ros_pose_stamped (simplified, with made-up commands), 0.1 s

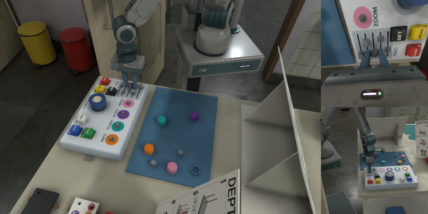R 277 -392 52, 0 1 -100, -39 -92 -1, 23. Camera 959 -400 645, -67 12 -73, 17 99 1
pose: {position: {x: 0.2774, y: -0.3923, z: 0.0519}, orientation: {x: -0.980, y: 0.199, z: 0.000, w: 0.003}}
gripper: {position: 0.0231}

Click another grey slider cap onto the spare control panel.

pose: {position: {x: 0.2775, y: -0.3923, z: 0.0618}, orientation: {x: -0.980, y: 0.200, z: 0.000, w: 0.002}}
